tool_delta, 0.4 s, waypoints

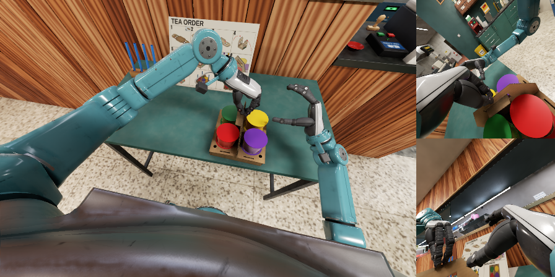R 245 328 323, -89 0 45, 31 -71 63, 91, tips 15 -6 124, 21 100 125, 4 100 125. L 120 348 310, 14 99 -3, -97 14 20, 0, tips 15 -41 125, 21 -52 126, 4 -53 125. Base. Camera 533, 0 86 51, 100 0 0

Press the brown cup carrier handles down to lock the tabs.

R500500500t500500500m500500500 L500494509500500500501t500492498i499506498m500501499 B500500500
